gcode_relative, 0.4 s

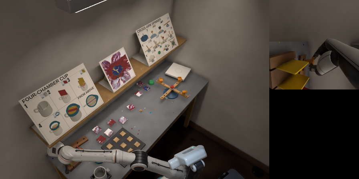R 659 593 880, 51 -42 -75, 62 79 -2, 15, tips 21 41 176, 22 90 178, 9 64 89, -14 60 80, -31 59 72. Base. Camera -251 599 2202, 60 -39 -70, -55 -84 0

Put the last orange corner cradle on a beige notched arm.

G91 G1 X-22.1 Y-12.2 Z60.8 A-6.2 B-17.1 C-1.8 S0.6
